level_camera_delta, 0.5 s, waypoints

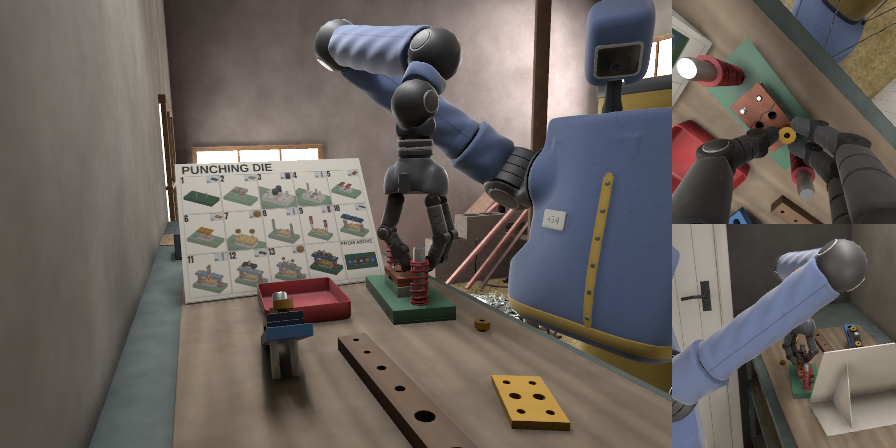R 132 188 781, 0 100 -1, 83 -1 -56, 12, tips 0 -17 176, 15 18 177, -15 16 177. Camera 281, 0 15 99, 100 3 0

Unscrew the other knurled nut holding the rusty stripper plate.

R500500497500394500488t500527487i500479492m500480491
